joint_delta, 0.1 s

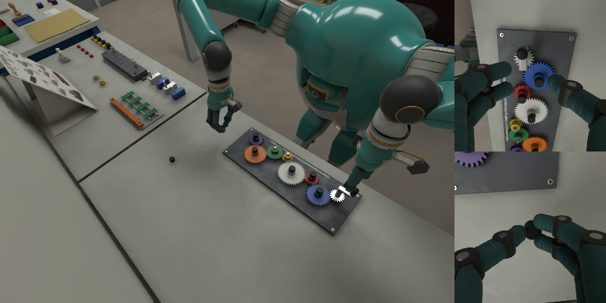R joints 141 67 -102 117 106 -73 67, 467 -132 86, 7 0 -100, 99 12 7, 6, tips 0 -12 144, 12 11 146, -12 11 146. L joints 148 98 -101 130 -66 89 66, 382 267 146, -1 0 -100, 99 11 -1, 35, tips 0 26 145, 12 -27 146, -12 -25 146. Torso joints 352. Base. Camera 747 326 639, -32 -52 -79, -77 62 -10

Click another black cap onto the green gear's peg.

R513433515516508514583494t500518491i500484493m500486494 L499499499500499500500501t500500500i500500500m500500500 B500500500
